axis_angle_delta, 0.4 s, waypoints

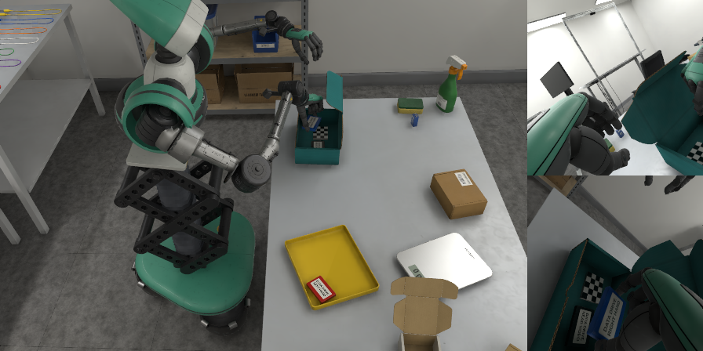R 475 129 875, 23 -11 -97, 35 94 -2, 47, tips 15 5 125, 15 89 126, 6 45 62, -10 43 56, -22 41 51. L 476 376 977, 41 -44 -80, -70 40 -59, 28, tips 15 -25 125, 21 -68 125, 4 -68 126, -13 -69 121, -27 -71 109. Base. Camera 440 -1217 1917, -8 71 -70, 100 5 -6

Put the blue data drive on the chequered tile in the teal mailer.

right position: 1.7 7.4 -4.5; rotation: 0.02 0.01 1.00 17.7; gripper: 3.2; thumb: 0.1 1.6 -0.1; index: 0.1 -1.6 -0.1; middle: 0.0 0.0 0.0; ring: 0.0 -0.1 0.0; little: 0.1 -0.1 0.0
left position: 0.0 0.0 0.0; gripper: 2.8; index: 0.0 -0.1 0.0; middle: 0.0 -0.1 0.0; ring: 0.0 -0.1 0.0; little: 0.0 0.0 0.0
base: 0.0 0.0 0.0
